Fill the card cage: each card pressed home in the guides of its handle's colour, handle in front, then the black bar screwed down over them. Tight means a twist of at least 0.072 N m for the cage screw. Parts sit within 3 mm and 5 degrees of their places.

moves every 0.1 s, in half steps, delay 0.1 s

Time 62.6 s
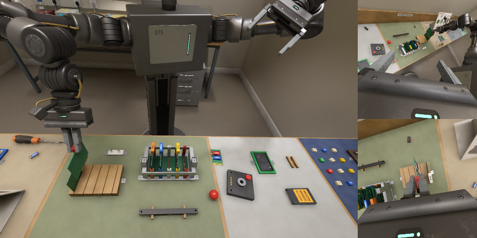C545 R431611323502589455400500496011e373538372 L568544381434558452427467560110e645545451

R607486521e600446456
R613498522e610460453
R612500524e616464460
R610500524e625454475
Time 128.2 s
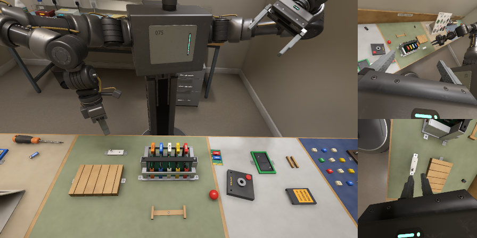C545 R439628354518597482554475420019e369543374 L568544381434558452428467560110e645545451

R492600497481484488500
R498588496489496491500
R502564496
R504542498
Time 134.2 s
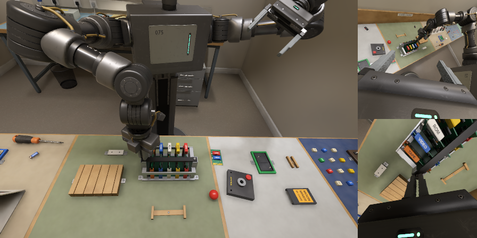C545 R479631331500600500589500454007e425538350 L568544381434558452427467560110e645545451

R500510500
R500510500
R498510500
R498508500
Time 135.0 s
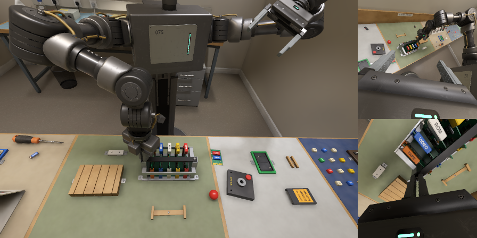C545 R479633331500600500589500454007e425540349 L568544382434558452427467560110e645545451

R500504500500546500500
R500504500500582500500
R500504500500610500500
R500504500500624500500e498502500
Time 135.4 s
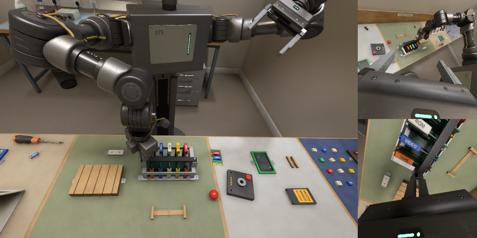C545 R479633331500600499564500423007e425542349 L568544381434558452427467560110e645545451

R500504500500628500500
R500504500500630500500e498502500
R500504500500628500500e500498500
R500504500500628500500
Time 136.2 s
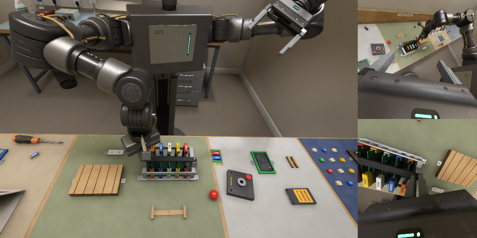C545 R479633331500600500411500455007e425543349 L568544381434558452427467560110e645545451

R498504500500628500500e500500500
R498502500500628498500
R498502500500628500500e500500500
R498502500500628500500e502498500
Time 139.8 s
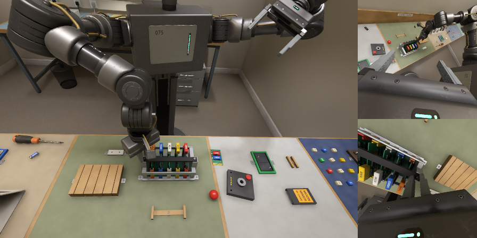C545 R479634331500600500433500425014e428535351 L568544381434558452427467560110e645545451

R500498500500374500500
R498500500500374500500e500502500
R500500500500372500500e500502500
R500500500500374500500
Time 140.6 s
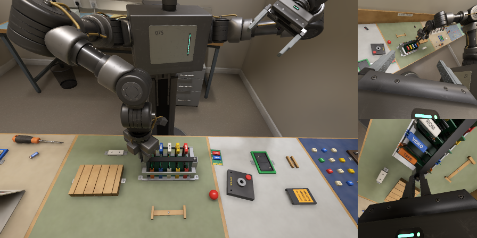C545 R479634331500600500587500451014e427535351 L568544381434558452427467560110e645545451

R500500502500468500500
hold
R500498500
hold
R500500500500520500486
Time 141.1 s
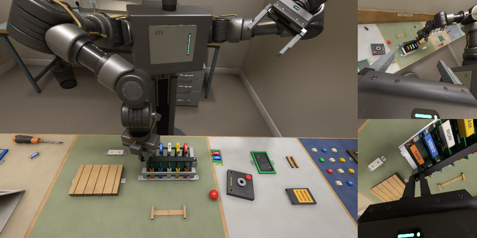C545 R479634331500600500596500473014e428533352 L568544381434558452427467560110e645545451

R500500500500556500500
R498500500500590500500
R498500500500612500500
R498500500500622500500
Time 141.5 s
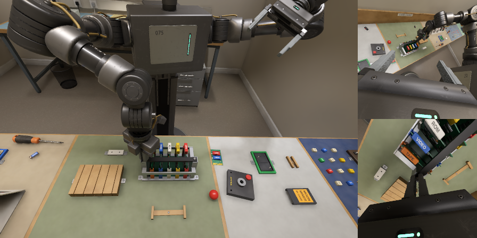C545 R479634331500600500581500442008e427535351 L568544381434558452428467560110e645545451

R498500500500628500500
R498500500500626500500
R498500500500628500500
R498500500500628500500e494516495
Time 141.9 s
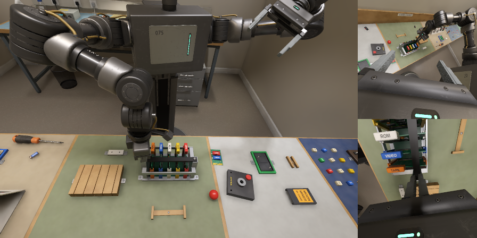C545 R479634331500600500507500400007e425540349 L568544381434558452427467560110e645545451

R498500500500628500500
R498500502500626500500e500498500
R498500502500626500500
R498500502500626500500e500502500
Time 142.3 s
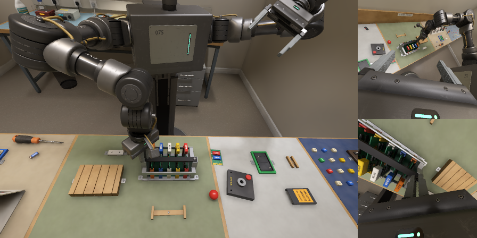C545 R479634331500600500426500433007e424543349 L568544381434558452427467560110e645545451

R498500502500628500500e502494502
R498500502500628500500
R498500502500626500500e502498500
R498500502500626500500e502498500
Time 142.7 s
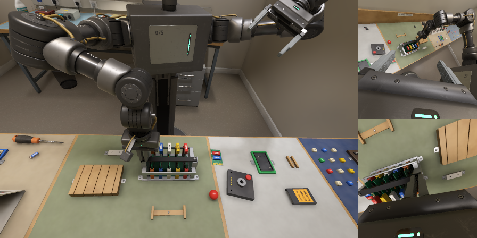C545 R479634331500600499401500516007e424543349 L568544381434558452428467560110e645545451

R500500502500626500500
R500500502500628500500e502498500
R500500502500626500500
R500500502500626500500e500500500
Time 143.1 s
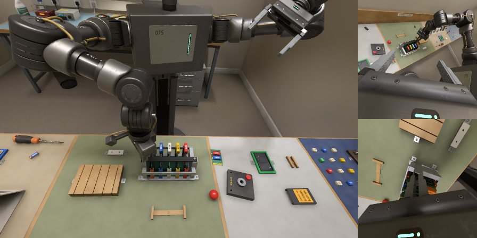C545 R479634331500600499451500587007e424543349 L568544381434558453427467560110e645545451

R500500500500628500500e498494502
R500500500500628498500
R500500500500626498500e500498500
R500498500500626500500e502498500
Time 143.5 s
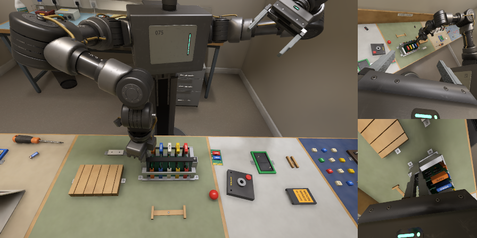C545 R479634331500600499537501593007e424543349 L568544381434558452428467560110e645545451

R500498500500628500500e498502500
R500498500500600500500
R498498500500554500500
hold
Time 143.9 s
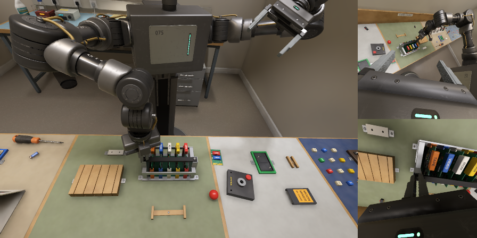C545 R479634331499600500594501535007e424544349 L568544381434558452428467560110e645545451

hold
hold
R500498500500462500510
R500498500500422500506
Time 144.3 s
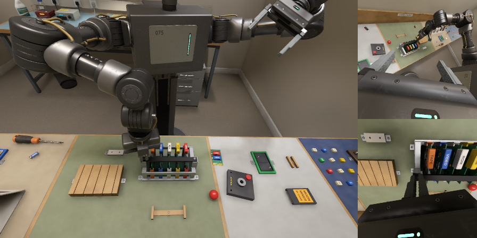C545 R479634331500600500596500528007e424544348 L568544381434558452427467560110e645545451

R500498500500392500500e506478505
R500500500500380500500
R500500502500376500500
R500500502500372500500e507478507
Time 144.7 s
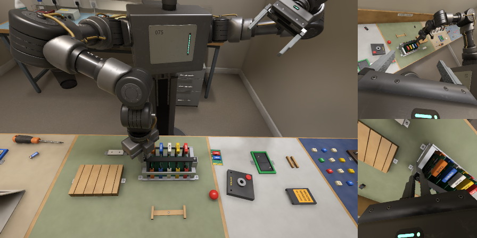C545 R479634331500600500558500581013e425541349 L568544381434558452427467560110e645545451

R500500500500374500500
R500500500500372500500
R500500500500372500500e511476507
R498500500500372500500e508484505
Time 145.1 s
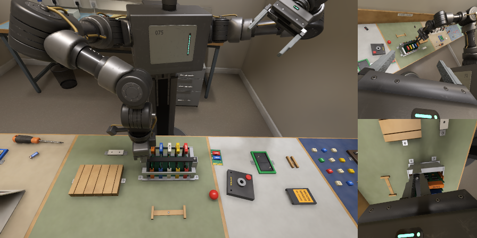C545 R479634331500600500472500596013e426537350 L568544381434558452427467560110e645545451

R500498500500372500500e502494502
R500500500500374500500
R500500500500374500500e500502500
R498500500500372500500
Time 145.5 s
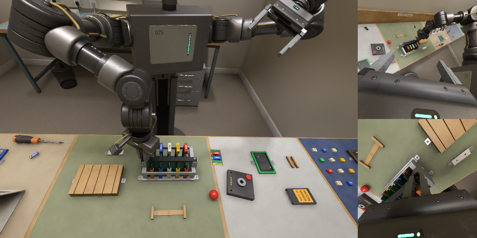C545 R479634331500600500408500538013e428535351 L568544381434558452427467560110e645545451

R498500500500374500500e496506498
R500498500500372500500
R500500502500374500500e498504498
R500500500500374500500
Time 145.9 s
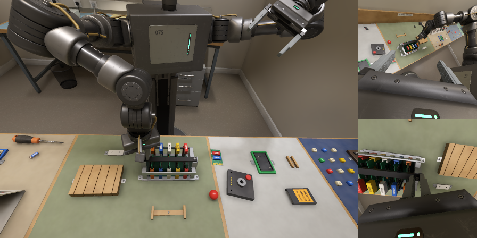C545 R478634331500600500413500452013e427535351 L568544381434558452427467560110e645545451

R500500500500372500500e498502500
R500498500500372500500e498504500
R500500502500374500500
R500500500500374500500e500500500
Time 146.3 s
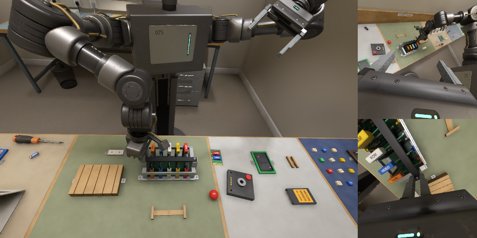C545 R479634331500600500483500401013e427535351 L568544381434558452427467560110e645545451

R500500500500372500500
R498500500500372500500
R500500500500372500500
R502498500500380500500
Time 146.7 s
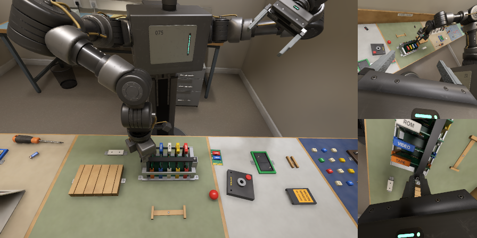C545 R478634331500600500566500425013e428534351 L568544381434558452427467560110e645545451

R500498500500422500500
hold
R500500500
hold
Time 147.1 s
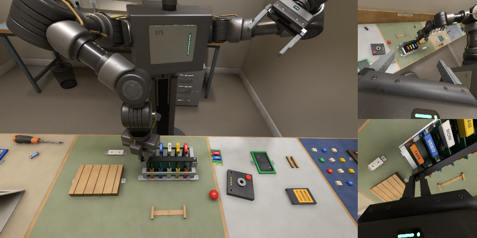C545 R479634331500600500596500473013e429532352 L568544381434558452428467560110e645545451

hold
R500500500500536500486
R500500500500574500500
R500500500500604500500
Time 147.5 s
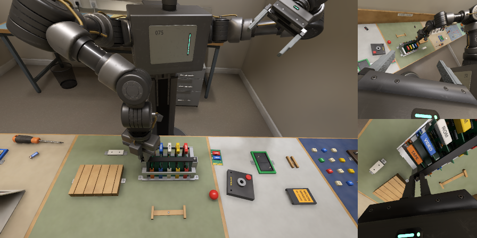C545 R479634331500600500591500458013e429532352 L568544381434558452427467560110e645545451

R500500500500618500500
R500500500500626500500
R500500500500628500500e488516495
R500500500500626500500
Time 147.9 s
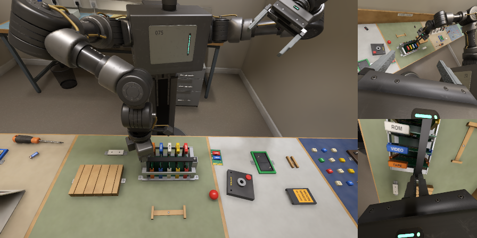C545 R479634331499600500530500405008e427537350 L568544381434558452427467560110e645545451

R500500500498626500500
R500500500498628500500
R500500500498628500500
R498500500500626498500e492518495
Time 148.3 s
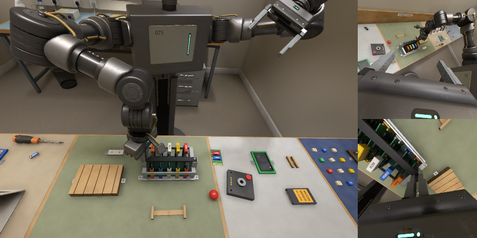C545 R479634331499600500435499424008e425542349 L568544381434558452427467560110e645545451

R500500500500626498500e496502500
R498500500500628500500e502498500
R498500500500628500500
R498500500500626500500e500500500
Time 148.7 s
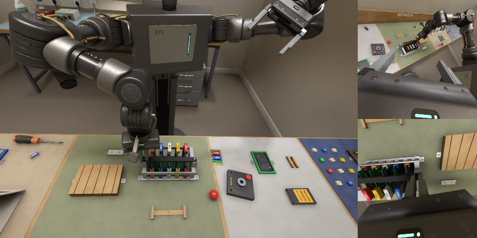C545 R479634331500600500400500492008e424542349 L568544381434558452427467560110e645545451

R498500500500626500500e500494502
R498500500500626500500
R498500500500628502500e502498500
R498500500500628500500
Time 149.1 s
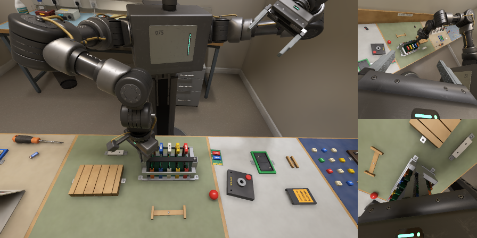C545 R479634331500600500431500572008e424543349 L568544381434558452427467560110e645545451

R498500500500628500500e506496501
R498500500500628500500e502492502
R498500500500626500500
R498500500500626500500e502500500
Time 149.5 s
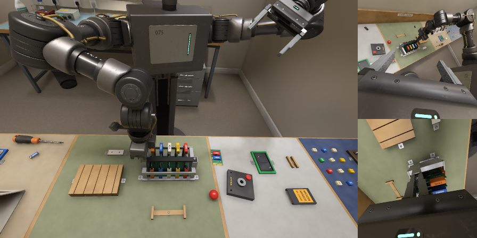C545 R479634331500600500514500599008e424543349 L568544381434558452427467560110e645545451

R498500500500628500500e502498500
R498500500500628500500
R498500500500620500500
R498500500500578500500
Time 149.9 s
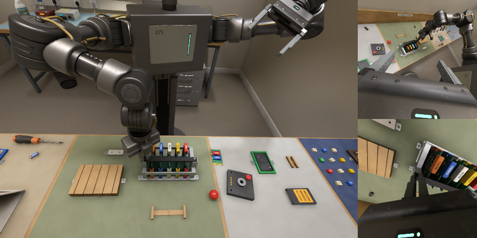C545 R479634331500600500586500551008e424544349 L568544381434558452428467560110e645545451

hold
hold
R498500500500500500500
hold
hold
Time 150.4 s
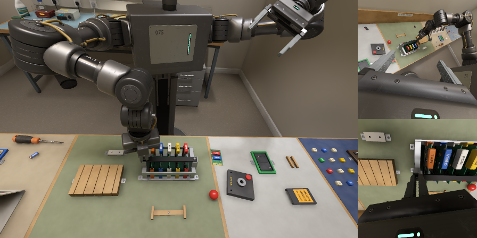C545 R479634331500600500596500529008e423546348 L568544381434558452428467560110e645545451

R498500500500462500510e506488503
R498500500500426500506
R498500500500396502500
R500498502500380502500e510478505
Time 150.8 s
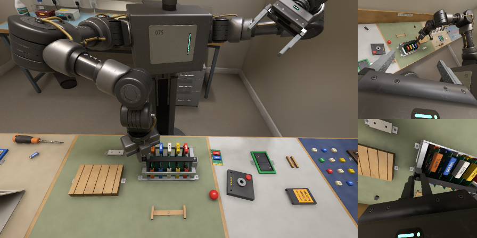C545 R478634331500600500581500558016e424544349 L568544381434558452427467560110e645545451

R502498500500372500500
R502500500500372500500e509476507
R500500500500374500500
R500498502500374500500
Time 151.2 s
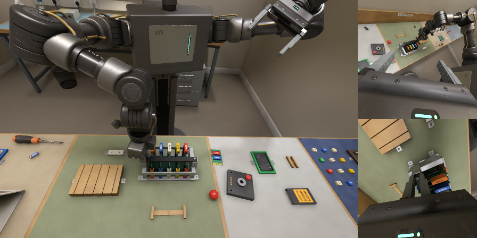C545 R479634331500600500506501600014e425540350 L568544381434558452428467560110e645545451

R500498500500374500500e509476507
R500500500500372500500
R500500500500374502500e504492502
R500500502500372500500
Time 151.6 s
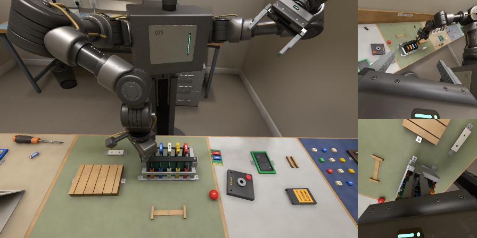C545 R479634331500600500426500567014e427535351 L568544381434558452428467560110e645545451

R500500500500372500500e498504498
R500500500500372500500
R500500500500372500500
R500500500500374500500e500500500
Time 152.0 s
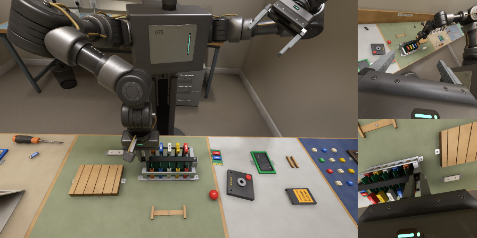C545 R479634331500600500401500484014e427535351 L568544381434558452427467560110e645545451

R498500500500374500500
R498500500500374500500e496504500
R498500500500372500500
R500500500500372500500e500506498
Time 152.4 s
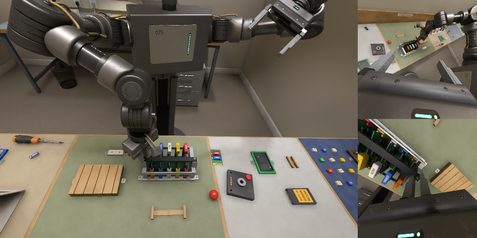C545 R479634331500600500451500413014e428535351 L568544381434558452427467560110e645545451

R500498500500374500500
R500500500500372500500e500502500
R500500500500372500500e502506498
R500500500500372500500
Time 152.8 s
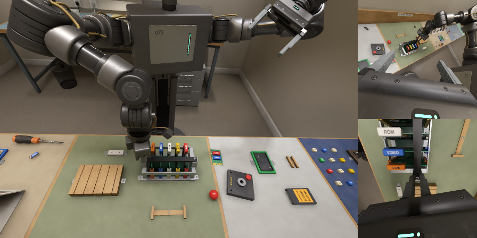C545 R479634331500600500538500407014e428535351 L568544381434558452427467560110e645545451

R500500500500372500500
R500500502500382500500
R500498502500424500500
R500498500500468500500
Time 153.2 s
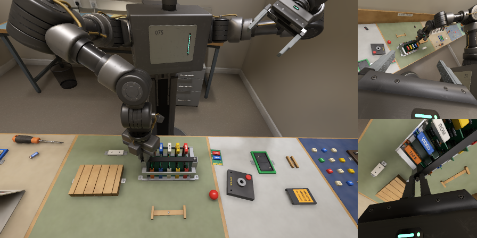C545 R478634331500600500594500466014e428533352 L568544381434558452427467560110e645545451

R500500500
hold
hold
R500500500500538500486
R500500500500576500500
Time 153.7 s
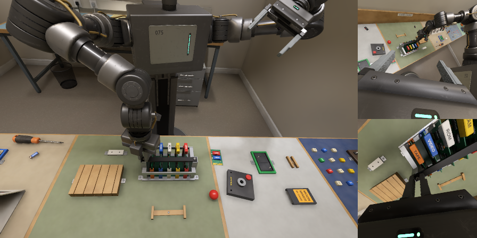C545 R479634331500600500596500472014e429533352 L568544381434558452427467560110e645545451

R500500500500606500500
R498500500500618500500
R498500500500624500500e490518495
R498500500500628500500
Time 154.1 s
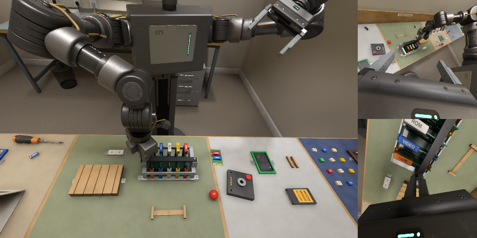C545 R479634331500600500559500419008e427536350 L568544381434558452427467560110e645545451

R498500500500628500500
R498500500500628500500
R498500500500628500500
R498500500500628500500e496514496
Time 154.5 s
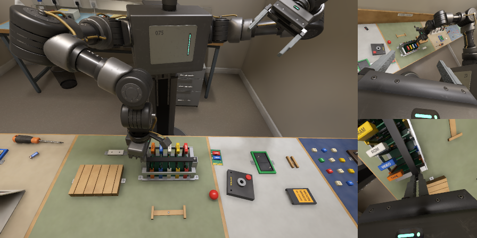C545 R479634331500600500474500403008e425541349 L568544381434558452427467560110e645545451

R498500500500628500500
R498500502500628500500e502498500
R498498502500628502500
R498498502500626502500e506496501
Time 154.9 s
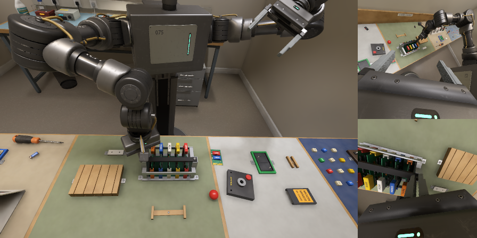C545 R479634331500600500408500461008e424543349 L568544381434558452427467560110e645545451

R498498502500626500500e504498500
R498498502500626500500
R498498502500628500500e502494502
R500498502500628500500
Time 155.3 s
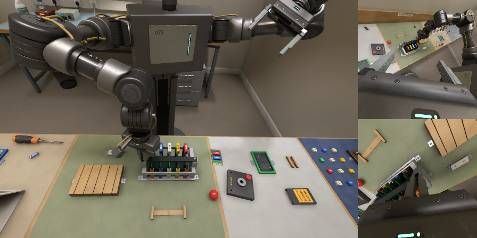C545 R479634331500600500411500546008e424544349 L568544381434558453428467560110e645545451

R500498502500628500500e502500500
R500498500500628500500e504496500
R500498500500626500500
R500498500500626500500e500498500
